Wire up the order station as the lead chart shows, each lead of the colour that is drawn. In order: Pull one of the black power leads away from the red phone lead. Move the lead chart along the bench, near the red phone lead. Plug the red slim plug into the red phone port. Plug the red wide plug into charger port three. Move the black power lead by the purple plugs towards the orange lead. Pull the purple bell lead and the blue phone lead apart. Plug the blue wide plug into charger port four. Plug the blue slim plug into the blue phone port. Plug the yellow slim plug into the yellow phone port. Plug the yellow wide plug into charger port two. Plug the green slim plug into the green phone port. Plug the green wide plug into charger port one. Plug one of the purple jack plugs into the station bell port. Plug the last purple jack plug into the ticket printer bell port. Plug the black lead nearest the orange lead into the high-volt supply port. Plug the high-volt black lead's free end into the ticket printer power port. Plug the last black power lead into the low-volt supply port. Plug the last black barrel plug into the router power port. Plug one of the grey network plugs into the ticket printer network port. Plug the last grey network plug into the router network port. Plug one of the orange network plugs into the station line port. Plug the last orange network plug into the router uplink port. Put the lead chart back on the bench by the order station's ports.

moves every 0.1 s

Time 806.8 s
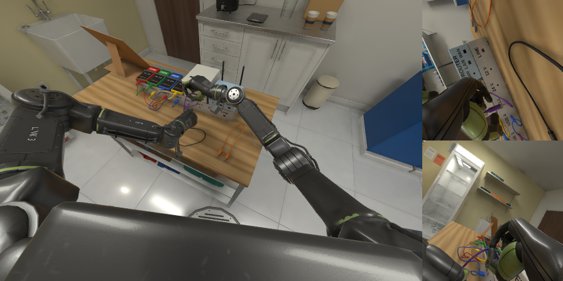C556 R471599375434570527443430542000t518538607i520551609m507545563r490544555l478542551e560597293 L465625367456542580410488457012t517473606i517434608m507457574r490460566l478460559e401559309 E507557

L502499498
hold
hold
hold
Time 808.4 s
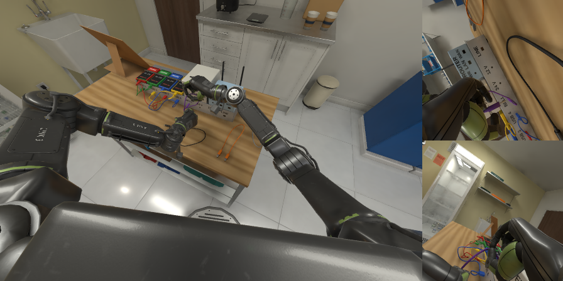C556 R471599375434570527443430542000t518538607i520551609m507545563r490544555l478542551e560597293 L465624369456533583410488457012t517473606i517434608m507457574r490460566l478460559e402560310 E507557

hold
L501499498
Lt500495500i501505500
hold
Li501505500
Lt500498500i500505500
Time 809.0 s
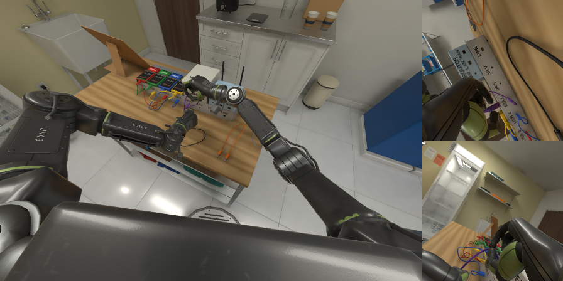C556 R471599375434570527443430542000t518538607i520551609m507545563r490544555l478542551e560597293 L465625369456533583410488457005t517468606i518438608m507457574r490460566l478460559e402561310 E507557

Li500505500
Lt500498500i500505500
Lt500497500i501505500
Lt500496500i501505500
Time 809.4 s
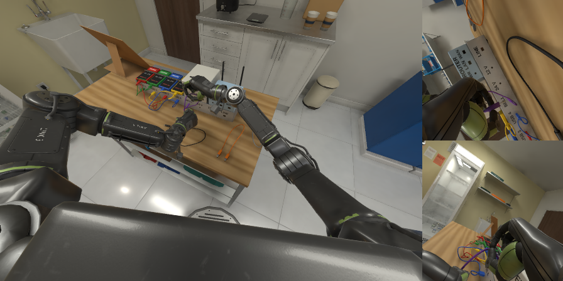C556 R471599375434570527443430542000t518538607i520551609m507545563r490544555l478542551e560597293 L465625369456533583410488457001t517466606i519444608m507457574r490460566l478460559e402561310 E507557

Lt500500499i500501499
Lt500498498i500503497m500500499r500500499l501500499
Lt501495497i501505496m500500497r500500497l501500497
Lt501494497i501506497
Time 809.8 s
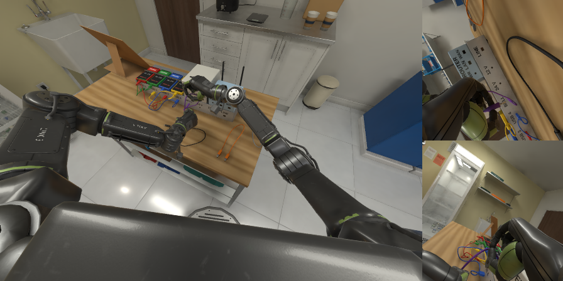C556 R471599375434570527443430542000t518538607i520551609m507545563r490544555l478542551e560597293 L465625369456533583410488457000t517465606i519445607m507457573r490459565l479460558e402561310 E507557

Lt501493497i501506497m500500497r500500497
Lm500500497r500500497l500500498
Li501506497m500500497l501499498
Lm500500497r500500497l501499498
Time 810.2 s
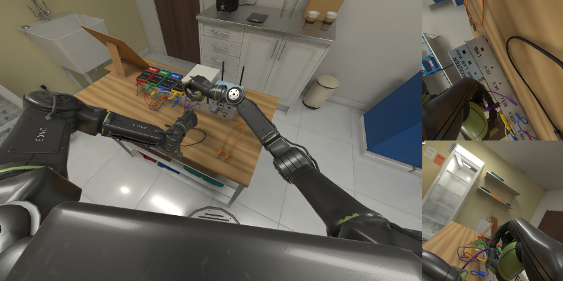C556 R471599375434570527443430542000t518538607i520551609m507545563r490544555l478542551e560597293 L465625369456533583410488457000t517465605i519446607m507457569r490460561l479460555e402561309 E507557

Lm500500497r500500497l500499498
Lt501491496i501508496m500500497l500500498
Lt502485492i503514492m500499498r499499498l500499498
Lt503480488i504518487m500499498l500499499
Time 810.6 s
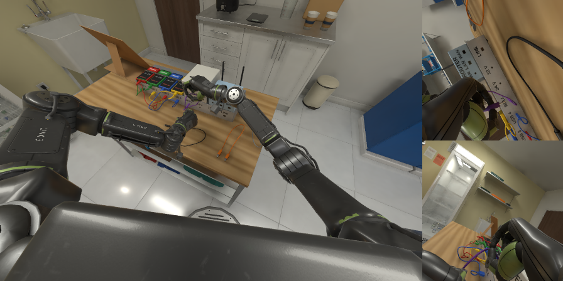C556 R471599375434570527443430542000t518538607i520551609m507545563r490544555l478542551e560597293 L465625369456533583410488457000t517464605i519446607m507456565r490459558l479459552e402561309 E507557

Lr500499499l500499499
Lt503483490i504516489m500499498r500499499
Ll500500499
Lt503482489i504517488r500499499
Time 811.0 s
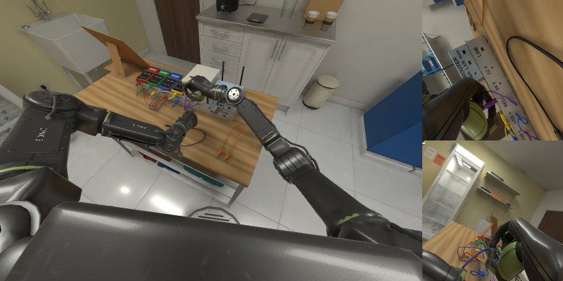C556 R471599375434570527443430542000t518538607i520551609m507545563r490544555l478542551e560597293 L465625369456533583410488457000t518460604i520450607m507455563r490458557l478458551e402561310 E507557

Lt503481488i504517487r500499499
Lt503481488
Lt502488493i502510491m500500502r500500501l500501501
Lt501502499i500495498m500501504r500502506l500501503
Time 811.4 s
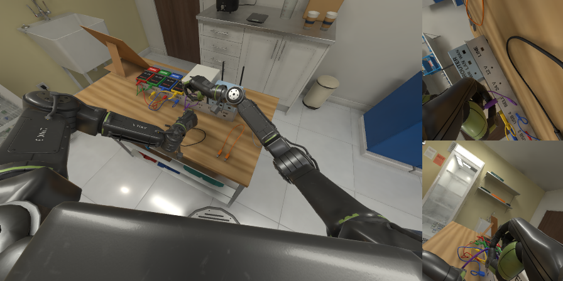C556 R471599375434570527443430542000t518538607i520551609m507545563r490544555l478542551e560597293 L465625369456533583410488457000t518459605i520450607m507455563r490457557l478459551e402561310 E507557

Lt500511501i498485500m500503509r500502505l501503506
Lt500512501i498484501m500502507r500501507l501502507
Lt499511503i498488502m499500505
Lt500505501m499499504r500500504
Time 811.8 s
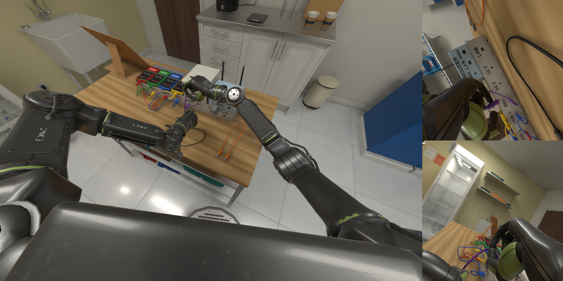C556 R471599375434570527443430542000t518538607i520551609m507545563r490544555l478542551e560597293 L465625369456533583410488457009t518470606i518434608m507457572r490459564l479461558e402561310 E507557

Li500499500
Lt500501500
L502499497i500501500
L502499496
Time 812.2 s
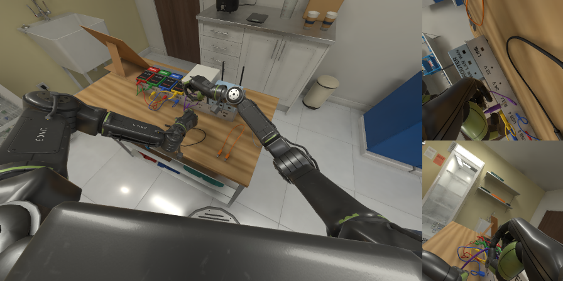C556 R471599375434570527443430542000t518538607i520551609m507545563r490544555l478542551e560597293 L465625369456533583410488457012t517472607i518433608m506457574r490460566l479461559e403561310 E507557

hold
hold
hold
hold
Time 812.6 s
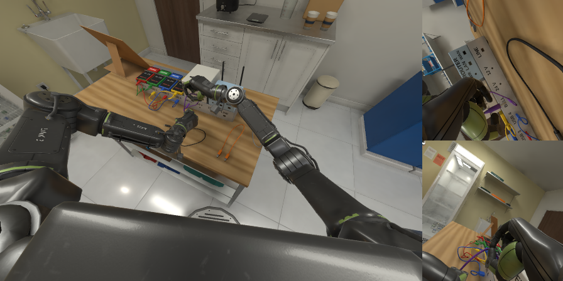C556 R471599375434570527443430542000t518538607i520551609m507545563r490544555l478542551e560597293 L466625368456533583410488457012t517473607i518433608m506457574r490460566l479461559e403561310 E507557

hold
hold
L500498499
L499498499t500495500i500505500
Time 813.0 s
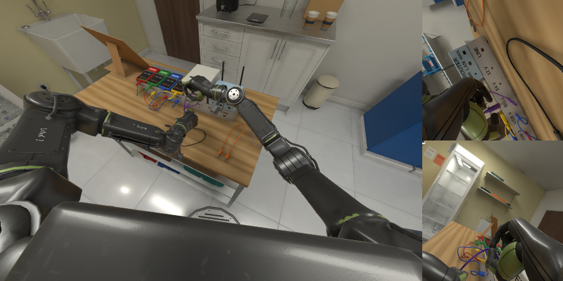C556 R471599375434570527443430542000t518538607i520551609m507545563r490544555l478542551e560597293 L465625368456533583410488457012t517473607i518433608m506457574r490460566l479461559e402561309 E507557

hold
Li500505500
Lt500498500i501506500
hold
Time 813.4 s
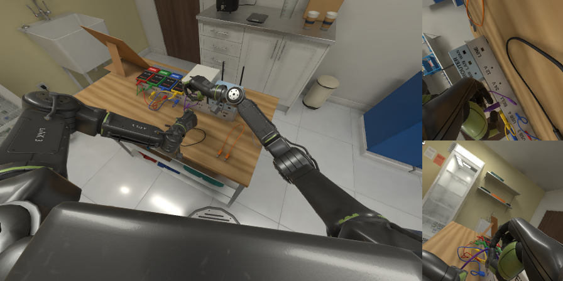C556 R471599375434570527443430542000t518538607i520551609m507545563r490544555l478542551e560597293 L465624368456533583410488457005t517468607i518439608m506457574r490460566l479461559e402561309 E507557

Lt500498500i501506500
Lt500498500i500506500
Lt500497500i500506500
L501499499t500500499i500502498
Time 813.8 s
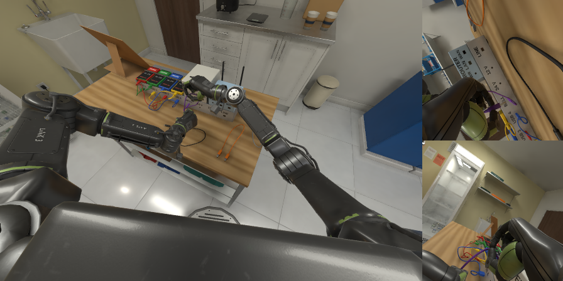C556 R471599375434570527443430542000t518538607i520551609m507545563r490544555l478542551e560597293 L465624368456533583410488457000t517466607i518445609m506457574r490460566l479461559e402561309 E507557

Lt501498497i501503496m500500498r500500498l500500499
Lt501495496i501506495m500500497r500500497l500500497
Lt501494497m500500497l501500497
Lt500494498i501507498m500500497r500500497
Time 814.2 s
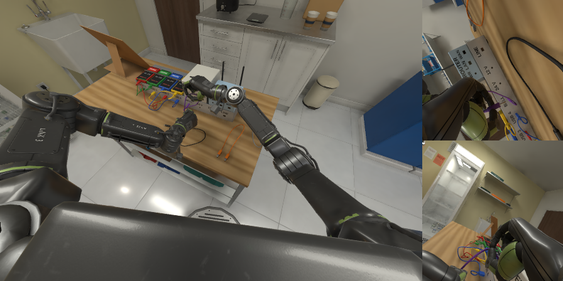C556 R471599375434570527443430542000t518538607i520551609m507545563r490544555l478542551e560597293 L465625368456533583410488457000t518465605i519446607m506457572r490460564l479461557e402561309 E507557

Li501507497m500500497r500500497l501499497
Lm500500497
Lt501494497m500500497r500500497
Lm500500497r500500497l500500498
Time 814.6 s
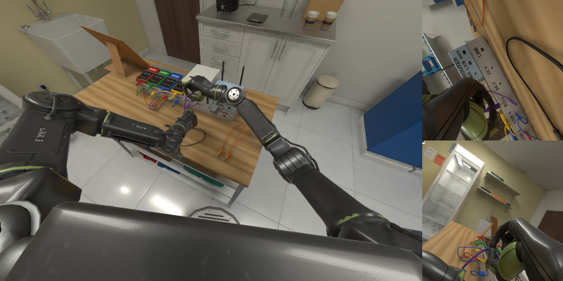C556 R471599375434570527443430542000t518538607i520551609m507545563r490544555l478542551e560597293 L465625368456533583410488457000t517465606i519446608m506456568r490460560l479460554e402561309 E507557

Lt501492496i502508495m500500497l500499498
Lt502485492i503514491r499499498
Lt502480488i504518486m500499498l500499499
hold
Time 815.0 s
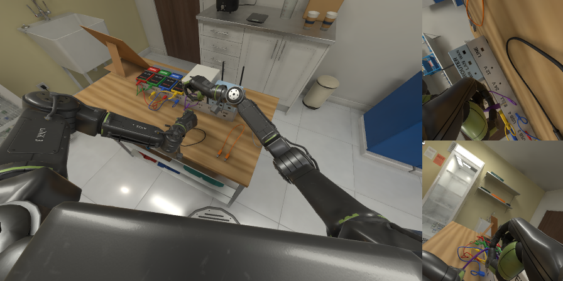C556 R471599375434570527443430542000t518538607i520551609m507545563r490544555l478542551e560597293 L465625368456533583410488457000t517464605i519446608m506456565r490459558l479459552e402561309 E507557

Lt503480488i504519486m500499498r500499499l500499499
hold
Lt504481489r500499499
hold
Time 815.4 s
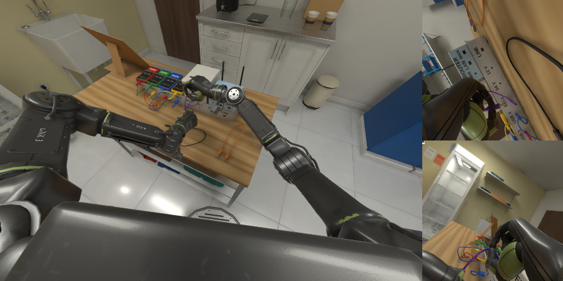C556 R471599375434570527443430542000t518538607i520551609m507545563r490544555l478542551e560597293 L465625368456533583410488457000t516464605i519446607m506455563r490458557l478458551e402561309 E507557

Rt500505496i500496495m500499503r500498502l500499501
Rt499495499i498509498m499498507r500499503l501499503
Rt499487501i497517499m499500508r500498509l501497506
Rt500486502i498518501m500500507r500499505l501498507
